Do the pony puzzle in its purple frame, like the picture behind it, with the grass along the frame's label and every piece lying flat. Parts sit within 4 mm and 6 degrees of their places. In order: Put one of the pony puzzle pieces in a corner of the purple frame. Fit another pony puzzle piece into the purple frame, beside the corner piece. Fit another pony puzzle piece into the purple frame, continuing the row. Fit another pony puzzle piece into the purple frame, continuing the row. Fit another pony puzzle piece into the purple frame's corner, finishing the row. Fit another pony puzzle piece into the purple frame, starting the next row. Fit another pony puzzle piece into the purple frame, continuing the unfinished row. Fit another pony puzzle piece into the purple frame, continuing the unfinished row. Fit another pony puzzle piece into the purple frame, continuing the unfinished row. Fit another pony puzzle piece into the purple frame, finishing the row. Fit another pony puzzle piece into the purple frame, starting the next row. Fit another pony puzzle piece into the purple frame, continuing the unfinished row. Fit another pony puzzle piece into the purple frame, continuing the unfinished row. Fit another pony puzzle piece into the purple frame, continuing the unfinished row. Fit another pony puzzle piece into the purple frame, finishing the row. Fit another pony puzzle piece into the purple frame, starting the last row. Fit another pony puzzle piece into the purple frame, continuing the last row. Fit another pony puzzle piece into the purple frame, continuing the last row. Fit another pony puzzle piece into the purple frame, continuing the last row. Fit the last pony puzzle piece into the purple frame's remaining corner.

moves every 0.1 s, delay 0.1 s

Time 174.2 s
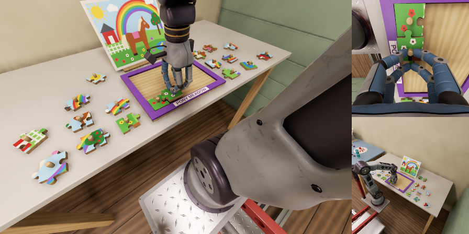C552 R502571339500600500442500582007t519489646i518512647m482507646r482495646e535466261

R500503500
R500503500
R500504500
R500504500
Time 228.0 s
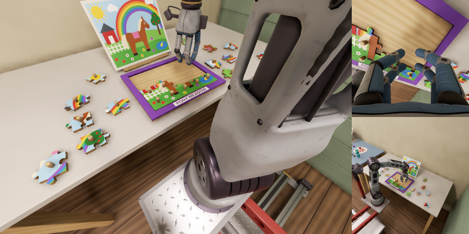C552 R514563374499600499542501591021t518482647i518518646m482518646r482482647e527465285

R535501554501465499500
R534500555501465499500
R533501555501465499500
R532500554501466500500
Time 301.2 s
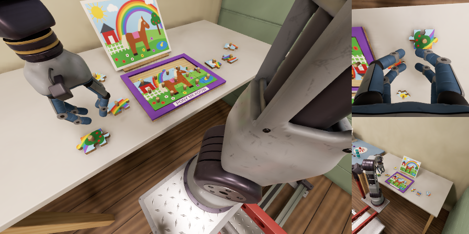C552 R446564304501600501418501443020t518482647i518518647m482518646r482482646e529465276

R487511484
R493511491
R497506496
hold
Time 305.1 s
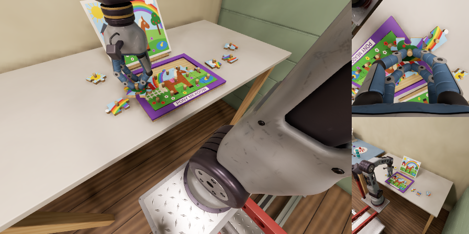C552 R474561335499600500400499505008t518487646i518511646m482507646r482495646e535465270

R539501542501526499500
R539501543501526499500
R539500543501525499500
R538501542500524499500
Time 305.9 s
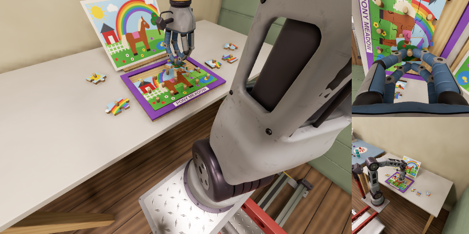C552 R506561369500600500427500568007t518488646i518511646m482507646r482495646e527465282

R532505536501514500500
R527508531501511500500
R519514522500507499500
R511519513500504499500t500504499i500495498m500495498r500505498
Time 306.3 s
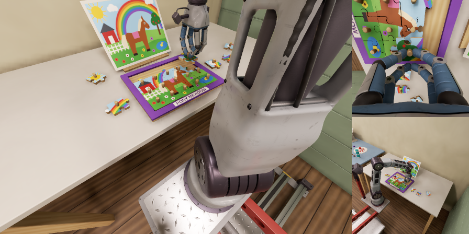C552 R519563383499600500441499581007t518488646i518511646m482507646r482495646e527466294

R504518505t500503499m500496498r500504498
R501514502
R500508500
hold
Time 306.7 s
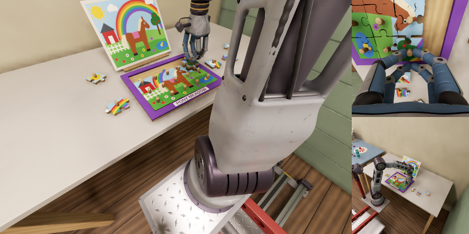C552 R520570386500600500442500582008t518487647i518511646m482508646r482495646e527467300

hold
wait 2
R499502500500499500500
R499504501
R499504501
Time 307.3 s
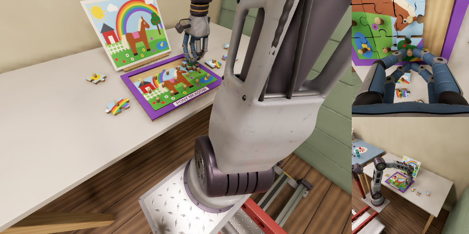C552 R520570386500600500442500582008t518487647i518511646m482508646r482495646e527468300

R499504500
R499503500
R500503500
R500503500
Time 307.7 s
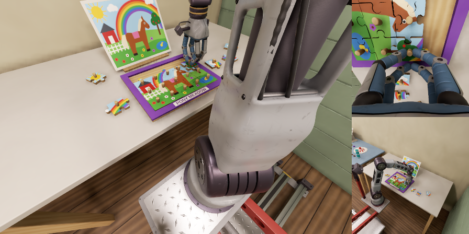C552 R520572386500600500442500581008t518487647i518511646m482508646r482495646e527468301

R500504500
R500504500
R501504500
R501503500
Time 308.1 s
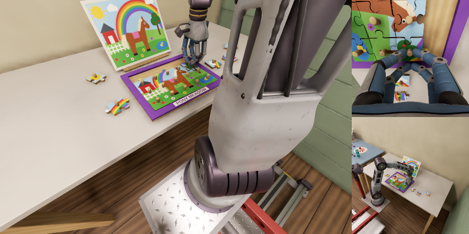C552 R520573386500600500442500581008t518487647i518511646m482508646r482495646e527468302

hold
R500501500
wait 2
Rt500502499i500498499m500498499r500502499
Rt500500501i500499500m500499500r500501500
Rt500499500i500501500m500501500r500499500
hold
Rt500498500i500501500m500501500r500499500
Rt500498500i500502500m500502500r500498500
Rt500494500i500506500m500505500r500495500
Rt500492500i500508500m500508500r500490500
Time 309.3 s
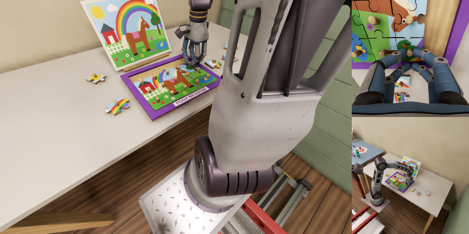C552 R520574386500600500442500581010t518486646i518512646m482509646r482493647e527468302

Rt500492500i500508500r500490500
Rt500494500i500507500
R500496500t500496501i500505501
R500487500t500502501i500500501m500501500
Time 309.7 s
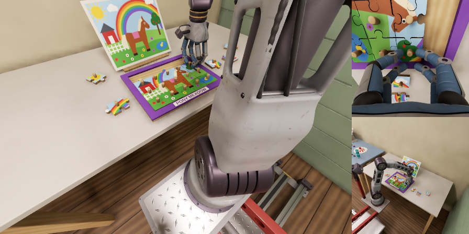C552 R520574386500600500442500581025t518478646i518520646m482517646r482484647e527468302

R494478499500501500500i500497500r500499500
R482474496500504500500t500505500i500496500
R466478493500508500500t500503499i500495499m500495499r500505499
R454488489499512500500t500502500i500499500m500501500r500499500
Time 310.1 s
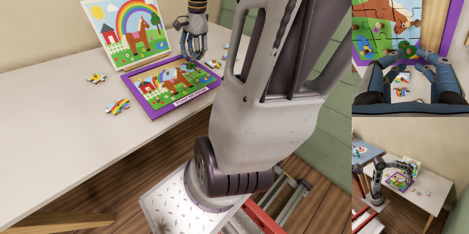C552 R517567385500600500444500583023t518480647i518519646m482518646r482482647e526467298

R446496488499516500500m500501500r500499500
R444499487500518500500
R444500487500520500500
R444501486500522501500
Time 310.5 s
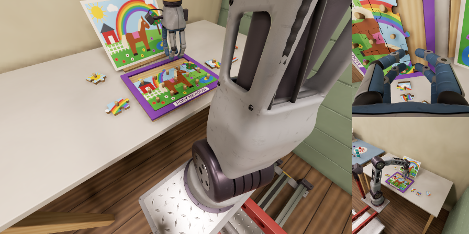C552 R496563381501600500462500593020t518482647i518518646m482518646r482482647e522467296

R443501486500523501500
R443500486500523501500
R443500486500523501500
R443500486500523501500
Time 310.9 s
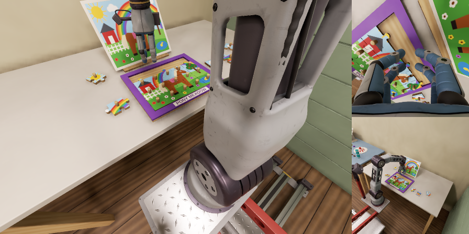C552 R473563375501600500493500600020t518482647i518518646m482518646r482482647e516468298

R442500486500523501500
R442500487500522501500
R444500487500519501500
R447500488500516500500
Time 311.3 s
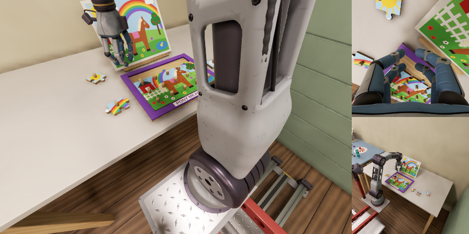C552 R449563369501600500525500597020t518482647i518518646m482518646r482482647e507470301

R452502489500513500500
R459504491500510501500
R470507494500506501500
R481511496500503501500
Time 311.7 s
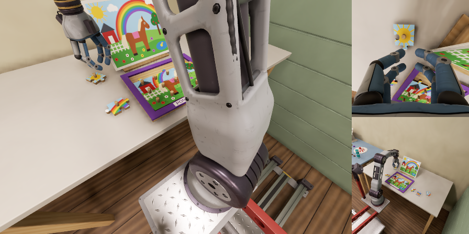C552 R429564365501600500544500590020t518482647i518518646m482518646r482482647e496474305

R490510498
R496506499
hold
hold
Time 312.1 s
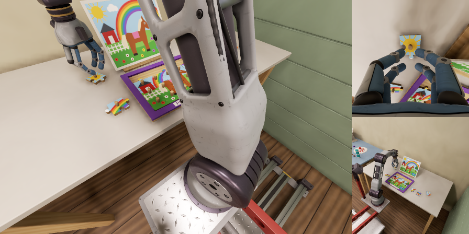C552 R423567364500600500546500589020t518482647i518518646m482518646r482482647e492476306

hold
hold
R500506501
R499513501
R499517501
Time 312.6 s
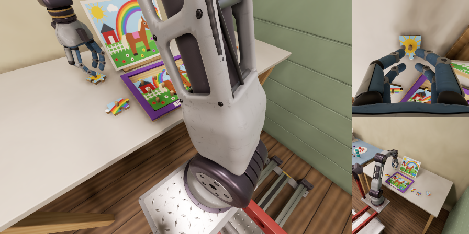C552 R423569364500600500546500589020t518482647i518518646m482518646r482482647e492476306

R500516500t500502500i500499500m500499500r500502500
R500514500t500506500i500496500m500496500r500505500
R500512500
Rt500506500i500496500m500496500r500505500
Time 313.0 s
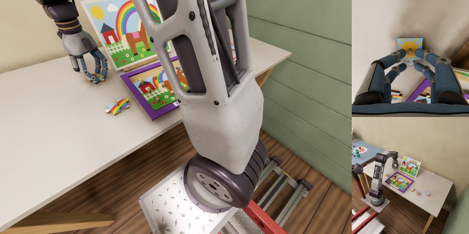C552 R423575364500600500546500589015t518486647i518516646m482516646r482484647e490477308

Rt500506500i500496500m500496500r500505500
Rt500505500i500495500m500496500r500505500
R500501500t500500499i500500499m500496500r500505500
Rt500499499i500500499m500495500r500505500
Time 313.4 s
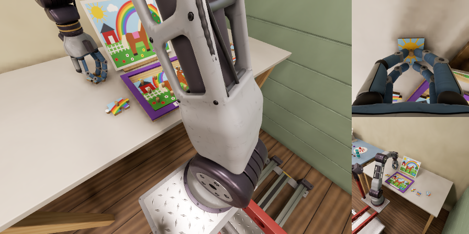C552 R423576364500600500546500589009t518490648i518515647m482512646r482490647e490477308

Rr500505500
Rm500495500r500504500
Rm500498500r500501500
Rt500504498i500495498m500495497r500505497
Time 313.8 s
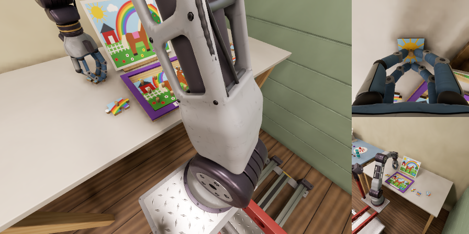C552 R423576364500600500546500589010t518489647i518515646m482508647r482494647e490477308

Rt500506497i500491497m500492496r500509495
Rt500506498
R500499500
R500493500
R501485500
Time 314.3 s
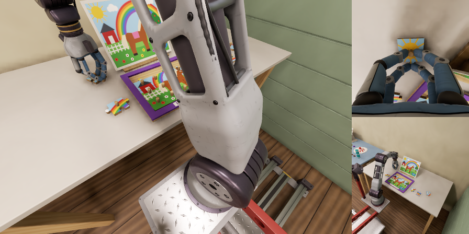C552 R423577364500600500546500589008t518490646i518514646m482507646r482495646e490477308

R507475501500494500500
R515469501500487500500
R529473501500476500500
R542482502500468499500
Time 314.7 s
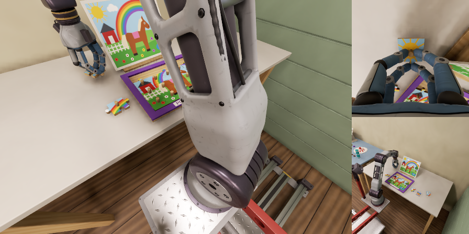C552 R426567364500600500538500592008t518490646i518514646m482507646r482495646e494475305

R547491502500463499500
R546497502500462500500
R546500502500462500500
R545500502500464499500
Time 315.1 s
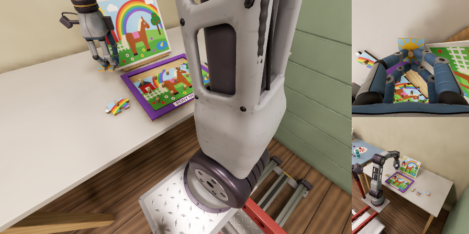C552 R444563365500600500490500599008t518490646i518514646m482507646r482495646e506470300

R542502501500469499500
R537505501500476499500
R528510500500485499500
R518514500500493499500
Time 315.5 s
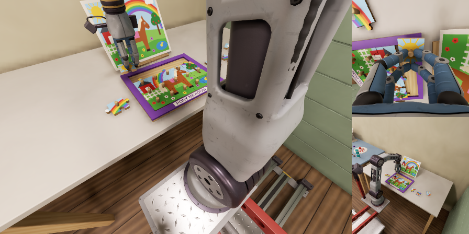C552 R461564365500600500448499585008t518490646i518514646m482507646r482495646e515467294

R509515500
R503512500500499500500
R500507500
R500502500500500500500
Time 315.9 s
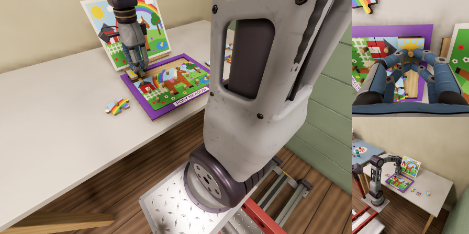C552 R466569365500600500442500582008t518490646i518514646m482507646r482495646e516467295

hold
hold
hold
R500502499499500500500
R501504498499500499500
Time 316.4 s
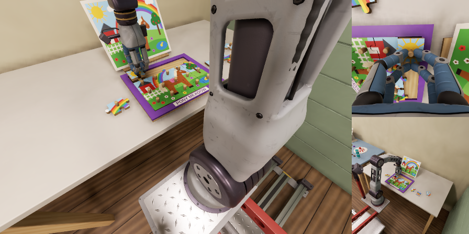C552 R466570365500600500442500582008t518490646i518514646m482507646r482495646e515467295

R501505499
R500504500
R500503500
R500503500
